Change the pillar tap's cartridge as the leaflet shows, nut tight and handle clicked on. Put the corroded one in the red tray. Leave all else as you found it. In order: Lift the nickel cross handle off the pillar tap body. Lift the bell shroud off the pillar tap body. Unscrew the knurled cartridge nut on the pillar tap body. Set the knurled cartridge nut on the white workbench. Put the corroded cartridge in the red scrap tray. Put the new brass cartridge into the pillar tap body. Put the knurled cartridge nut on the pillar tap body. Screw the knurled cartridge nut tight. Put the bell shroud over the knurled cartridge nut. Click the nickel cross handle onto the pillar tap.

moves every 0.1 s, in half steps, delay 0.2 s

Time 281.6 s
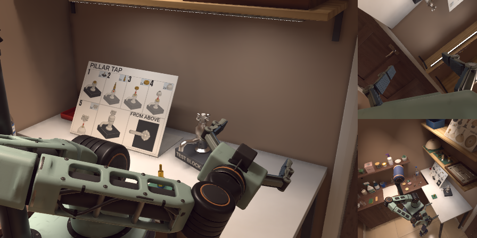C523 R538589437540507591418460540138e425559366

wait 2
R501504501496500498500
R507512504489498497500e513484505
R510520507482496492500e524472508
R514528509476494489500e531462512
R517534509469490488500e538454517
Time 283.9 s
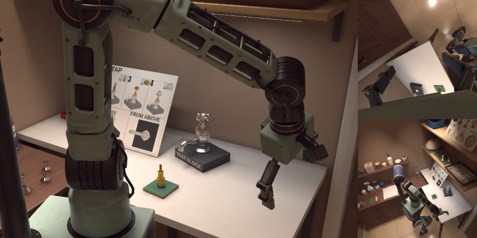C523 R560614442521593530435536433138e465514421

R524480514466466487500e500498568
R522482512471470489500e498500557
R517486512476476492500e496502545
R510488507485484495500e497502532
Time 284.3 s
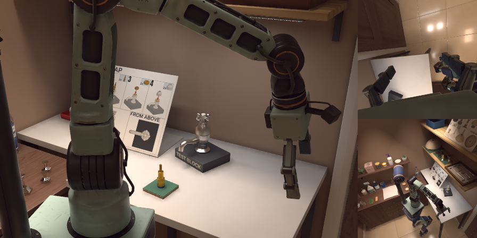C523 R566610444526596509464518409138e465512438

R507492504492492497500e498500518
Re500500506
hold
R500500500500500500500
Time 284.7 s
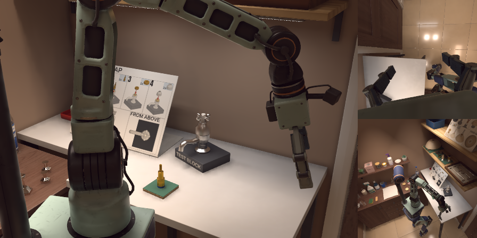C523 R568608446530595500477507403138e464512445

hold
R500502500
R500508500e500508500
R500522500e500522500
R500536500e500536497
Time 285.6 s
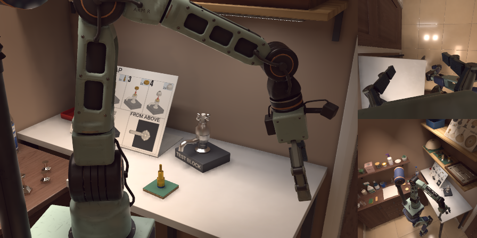C523 R568617446530595500477507403138e465519444

R500538500e500540500
R500540500e500540500
R500534500e500540503
R500522500e497536511
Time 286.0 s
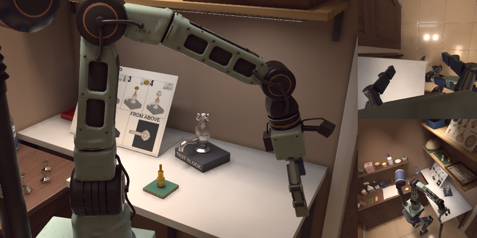C523 R568626446530595500477507403138e465528444

Re498520510
hold
hold
hold
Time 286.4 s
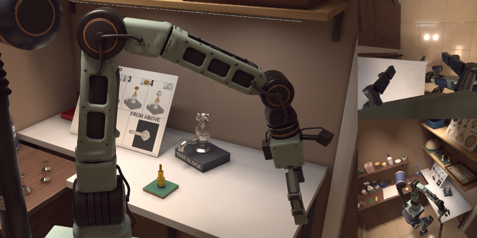C523 R568630446530595500477507403138e464535445

hold
B500500501
B501500507
B502500516
B502501525
B503501534
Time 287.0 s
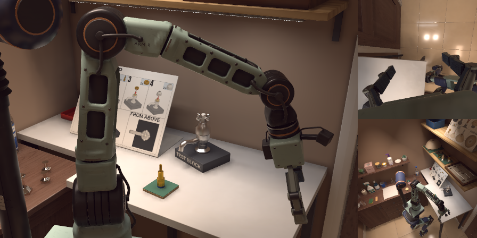C523 R568630447530595500478507403138e464535446

B504501542
B505502550
B505502558
B505502563
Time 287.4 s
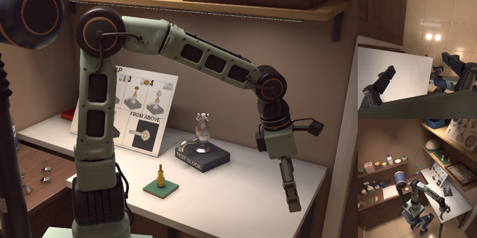C523 R566630460530595503488507401138e463535448

B506502568
B507502572
B507502576
B507503578
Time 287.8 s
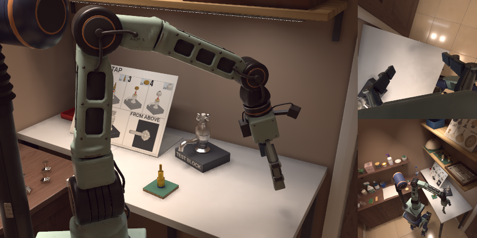C523 R558630483529595509507507400138e459535452

B507503580
B507503580
B507502579
B507502577
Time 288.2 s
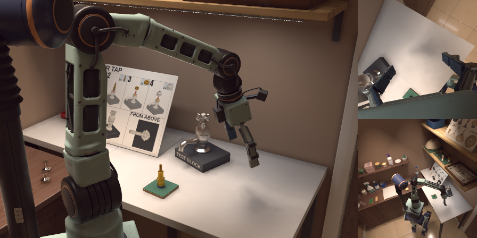C523 R542630509526595515530507405138e453535455

B507502574
B507502568
B506502563
B505502557
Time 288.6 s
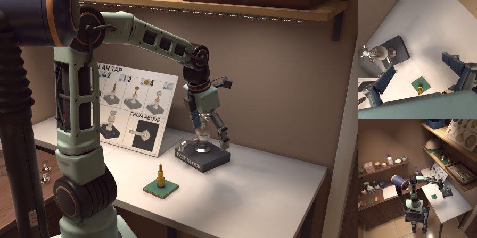C523 R521630531521595521552507415138e447535458

B505502552
B504501543
B503501535
B502501526
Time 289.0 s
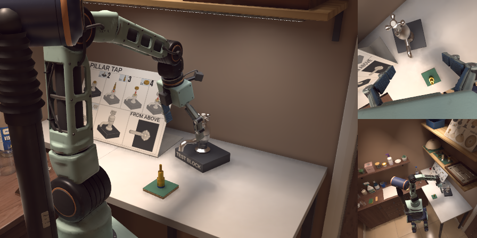C523 R501630544517595524567507426138e442535458

B502501517
B501500508
B502497509
B507493523
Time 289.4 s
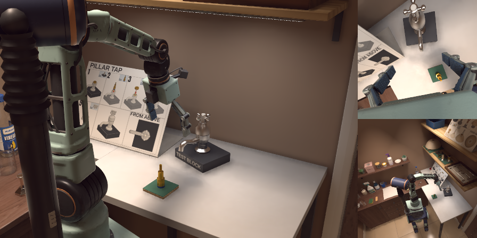C523 R492630549515595526573507432138e440535458

B512488540
B516484552
B517483554
B515485547
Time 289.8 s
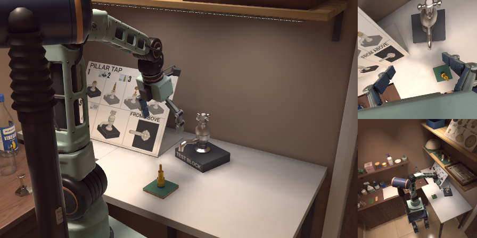C523 R484630555513595527577507437138e439535462

B510490532
hold
hold
B500500500
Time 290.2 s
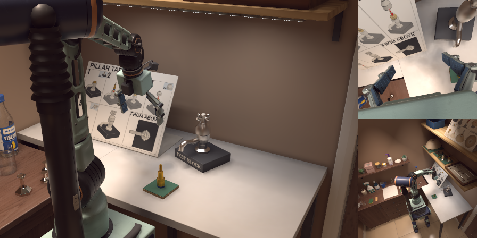C523 R467630568509595528585507448138e436535469

R500500500500500500500
R505500498
R517496491498498499500e491500504
R526496487496496500500e482502508
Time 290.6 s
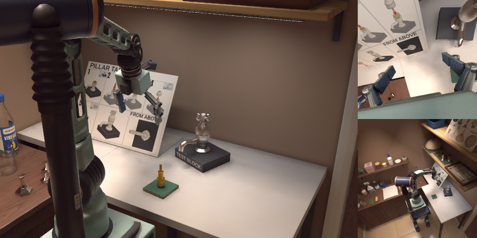C523 R467630569509595528585507448138e435535470

R532494484496496500500e477504512
R541492480496496500500e474504518
R546490475495494502500e471506523
R550490473495492502500e469508531
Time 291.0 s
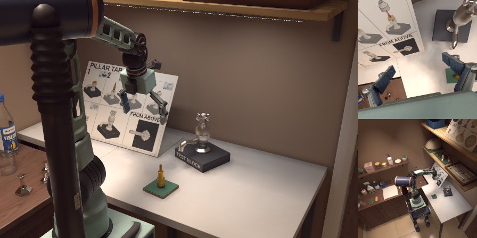C523 R472629566509596526587506450138e432535471

R552488476497490501500e470510538
R556488478500486500500e472514546
R556488481502484501500e477518554
R558486482504484500500e483520559
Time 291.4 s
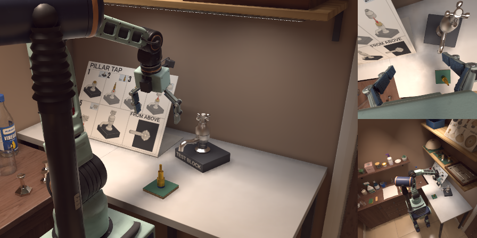C523 R483627561506597524589505456138e426537477

R558488487507484499500e491522561
R561490489509482496500e499524564
R562490491510482494500e506524563
R559488492510482494500e512524560
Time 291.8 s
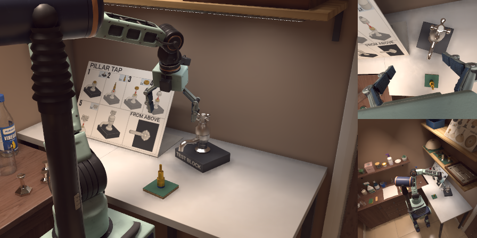C523 R496624557502596528594507467138e423541490

R555490492509482491500e516524553
R552492493510484490500e517522544
R547494494509488491500e520520539
R540496495507490492500e517516530
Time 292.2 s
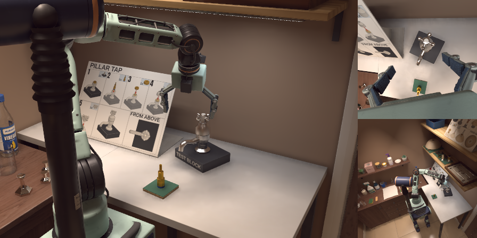C523 R509622555501593535598506482138e425546503

R527496497506492494500e512512523
R515498497503496495500e507506513
R507500499e502502505
R503500499e501502503
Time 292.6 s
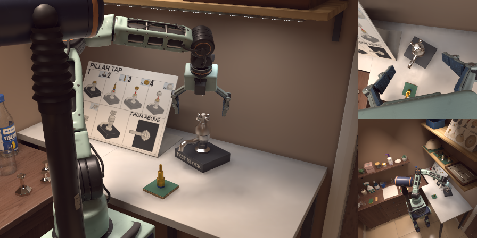C523 R518621554503591541600501490138e430550510

R500500500500500500500
hold
R500500500500500500460
R502502513500500500460
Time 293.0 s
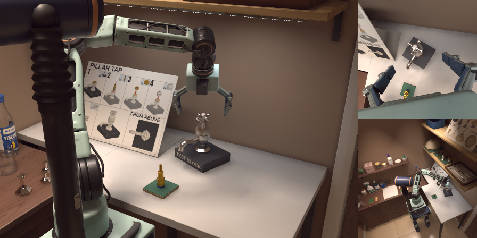C523 R519621554504591542600500491138e430550510

R505506528500502500460
R506512542500502500460
R506518547500502500460e508520527
R507520541500502500464e506520526
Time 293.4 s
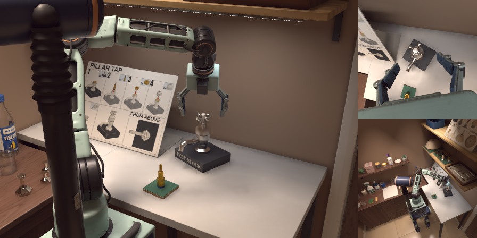C523 R519622558504591541600500490108e430551512

R506524531e505514519
R503520515e503508511
R501516507e499506506
R499510502e498502503
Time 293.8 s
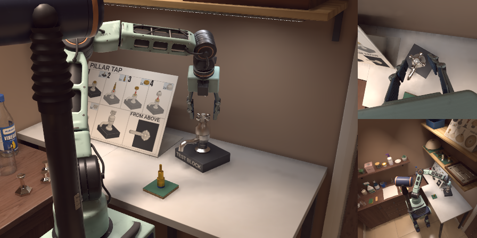C523 R520626567504591541599500489065e432555517

R500504500
hold
R501500498501500498460
R501500498501500498460
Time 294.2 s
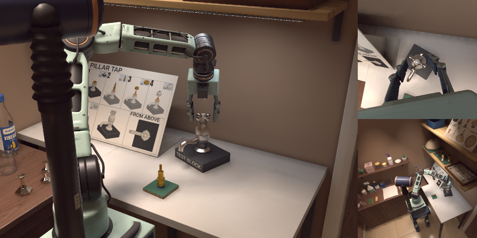C523 R520628567504591541599500489065e432555518

R500500500500500500460
R499500502500500500460
R502500501500500500490
R502500501500500500490
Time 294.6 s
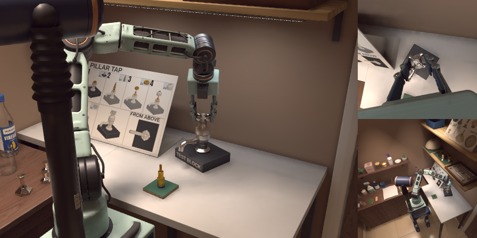C523 R520628567505591541599500489044e432555518

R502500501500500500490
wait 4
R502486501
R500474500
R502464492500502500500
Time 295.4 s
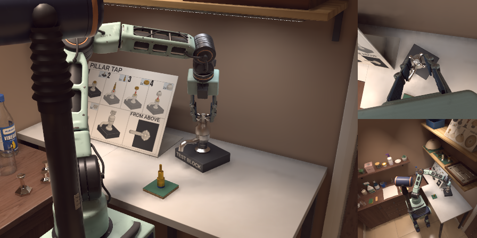C523 R520628567505591541599500489044e432555518

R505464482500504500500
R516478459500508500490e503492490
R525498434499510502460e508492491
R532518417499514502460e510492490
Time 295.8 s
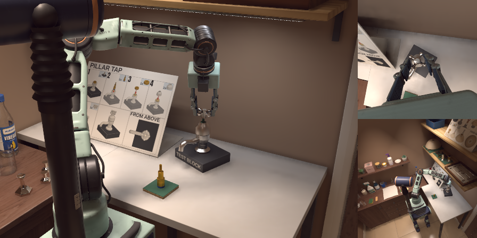C523 R521621565505591541599500488045e432553515

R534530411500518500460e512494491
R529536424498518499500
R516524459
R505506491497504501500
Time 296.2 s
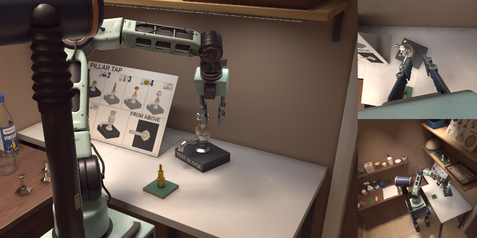C523 R528624549509591541597500477035e434551513

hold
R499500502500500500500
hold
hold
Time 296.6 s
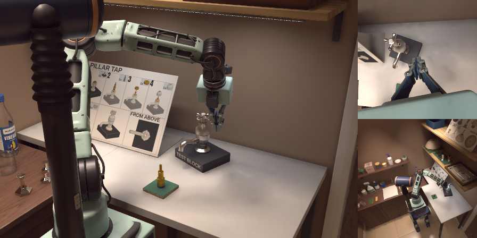C523 R530627544511591539596500473000e435552513

R495484513500496500540
R488468530500492500540
R480464553500486500540
R474470570500480500540e496504507
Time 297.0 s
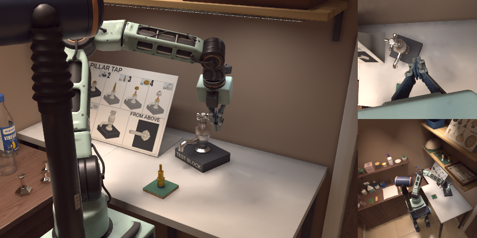C523 R529626545511591540597500474000e435551513

R472482574500480500540e499508511
R474494568502482501530e499508511
R480500553503486499500e500508509
R486504538503492499500
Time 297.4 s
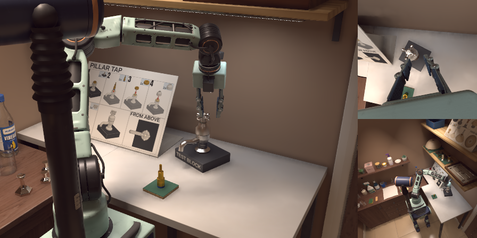C523 R524619558506591540599500486049e434552514

R491504520
hold
hold
R500520500500494500500
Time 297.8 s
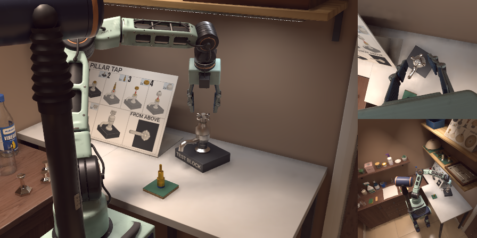C523 R520620567503591542600500493065e434553515

R500538500500490500500
R502538501
R500524500
R500514500
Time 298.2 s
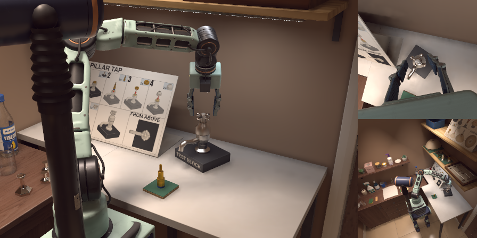C523 R520624567501591542600500497065e435554516

hold
hold
R500500500500500500460
R500500500500500500460
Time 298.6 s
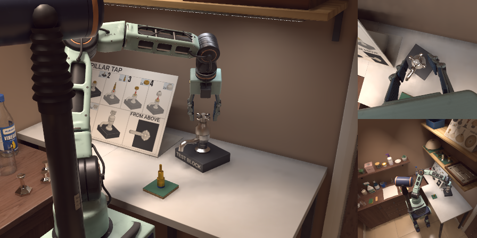C523 R520628567501591542600500498065e435554516

R500500500500500500460
R500498500500500500460
R500500500500500500460
R500500500500500500490
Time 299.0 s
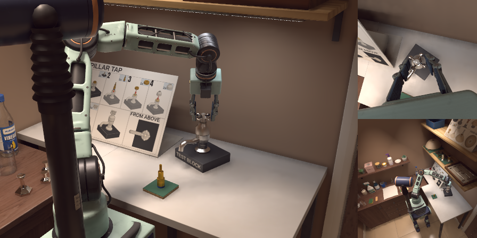C523 R520628567501591542600500498045e435554516

R500500500500500500490e497504505
R500500500500500500490
hold
hold
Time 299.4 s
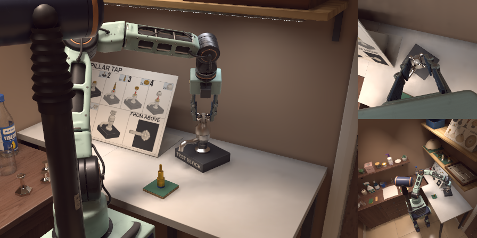C523 R520627567501591542600500498044e435554517

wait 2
R500486500
R500472500
R502464492500502500500
R508464482500504500500
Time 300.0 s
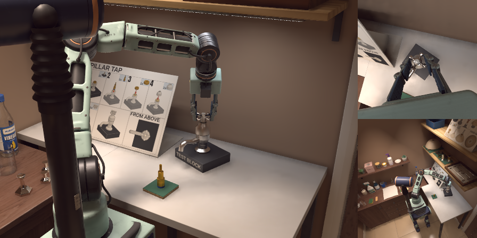C523 R520626567501591542600500498044e435554517

R517478457500508500500e501490489
R525498434499512502500e503492490
R529516420499518502500e504492489
R534528411498522499500e505494491
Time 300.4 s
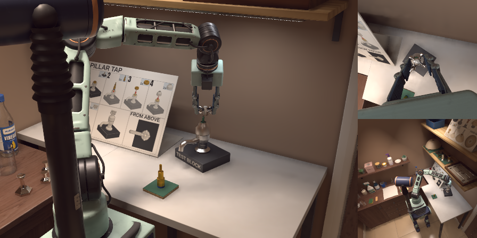C523 R522620562503591542600500494043e435552514

R534544411498524499500e508498498
R531556419497526501500e510504506
R529568427497528501500e514510512
R523574438498526499500e514512517
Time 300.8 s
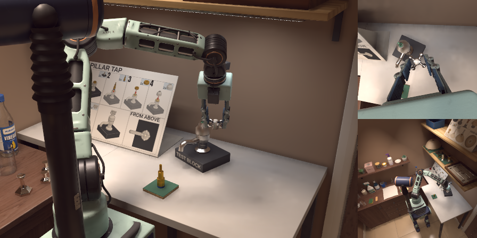C523 R529626544508591541598500479043e437550512

R517582452498524499500e516514520
R514588462498524499500e520518522
R511582476501520498500e519520524
R505572487501514498500
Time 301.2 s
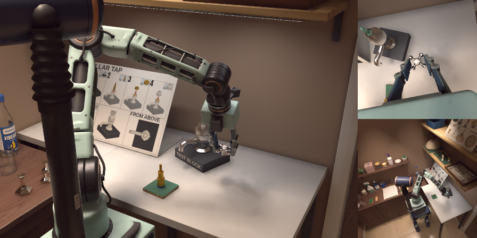C523 R535642530516591538592501460043e441553515

R501560494498510499500
R501548498498506499500
R501534498
R500524500
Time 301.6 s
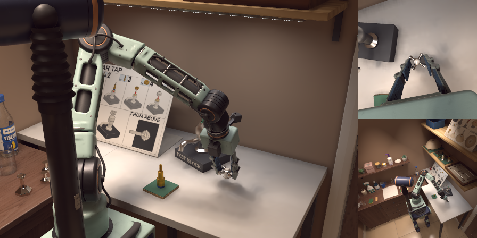C523 R536659526521591536586500450043e445557519

R500510500
hold
hold
R498506499500500500522
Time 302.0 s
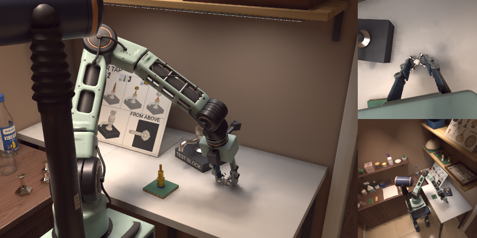C523 R537664526522591536586500449043e447558521

hold
hold
hold
hold
hold
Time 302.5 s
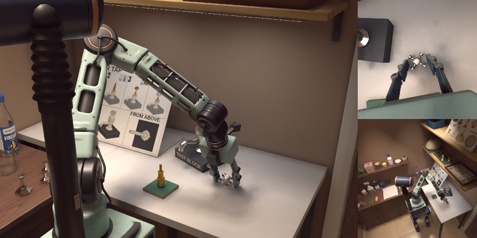C523 R537665526522591536586500449063e448558521

R500486500
R500464500e485492494
R499440502500500500510e475486488
R497422505500502500500e464482482
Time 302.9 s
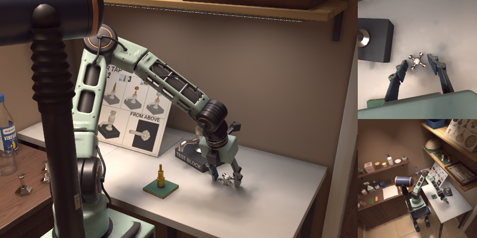C523 R537664526522591536586500449065e447558520

R497408510500504500500e458484481
R492406518e455490486
R487406532500504500500e454498492
R482414545501506503500e454504500
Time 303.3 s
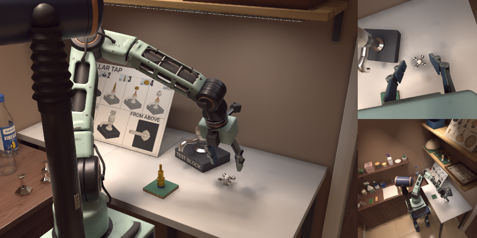C523 R536647527522591536585500447075e439554517

R475422562501506503500e455512507
R470438575500504500500e454518513
R465456583500504500500e456522517
R463470591502504501500e460526519
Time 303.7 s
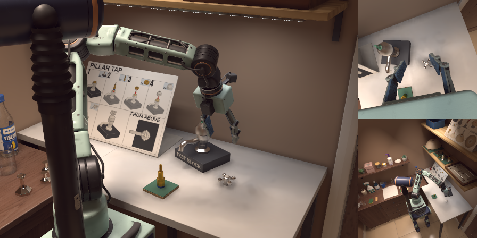C523 R532628537523591535583500444075e429555517

R465484588502504501500e466526520
R466494582e471524518
R473502565500502500500
R480504548
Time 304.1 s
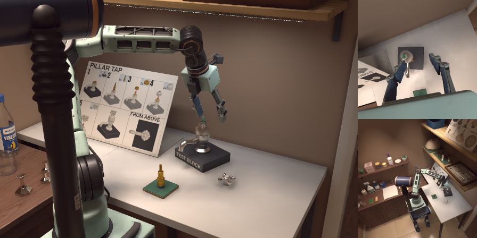C523 R524620555525591533581500441075e420561521

R488504530
R495502513
hold
hold
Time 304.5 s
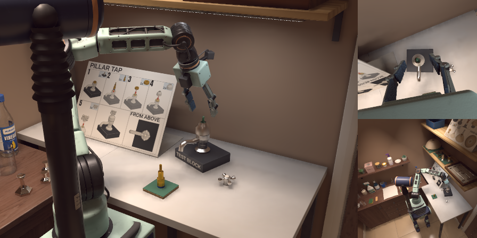C523 R519621566525591533580499440075e417564524

hold
R501518498
R501536498
R502548501e496514511
